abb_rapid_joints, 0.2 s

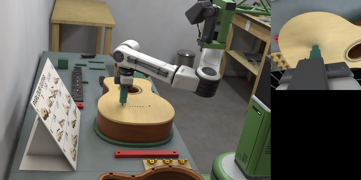R joints -73 79 85 106 -81 -98 -32, 737 141 996, 0 0 -100, 0 -100 0, 0. Torso joints 445. Base. Camera 969 1390 1624, -20 -89 -41, -98 16 12
MoveAbsJ [-72.7,79.5,84.8,105.8,-81.2,-97.9,-32.3], vmax, fine, tool0;
g_MoveTo 0.0;
Set_torso [445.1];
Set_base [0.0,0.0,0.0];

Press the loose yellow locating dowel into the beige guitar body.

g_MoveTo 0.5;
Set_base [-0.1,0.0,0.0];
